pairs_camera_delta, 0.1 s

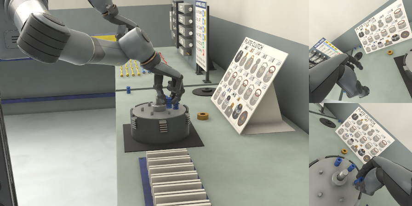R 45 -11 1241, 4 95 30, 93 -15 33, 10, tips 16 32 123, 24 58 125, 6 59 125, -14 43 56. L -95 -207 1470, 4 96 29, -85 19 -49, 35, tips 17 -11 124, 27 -81 125, 6 -44 75, -13 -40 67. Base. Camera 493, -4 -96 -29

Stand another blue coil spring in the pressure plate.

R: position x=+0 y=+3 z=+3 rotation rx=+0.9 ry=+0.2 rz=-0.8 grip=-10 thumb thumb_x=+4 thumb_y=+18 thumb_z=-6 index index_x=-1 index_y=-11 index_z=-4 middle middle_x=+0 middle_y=-7 middle_z=-4 ring ring_x=+0 ring_y=+0 ring_z=+0 | L: position x=+0 y=+0 z=+0 thumb thumb_x=+0 thumb_y=+0 thumb_z=+0 index index_x=+0 index_y=+0 index_z=+0 middle middle_x=+0 middle_y=+0 middle_z=+0 ring ring_x=+0 ring_y=-1 ring_z=-1 | base forward=+0 left=+0 turn_left=+0.0
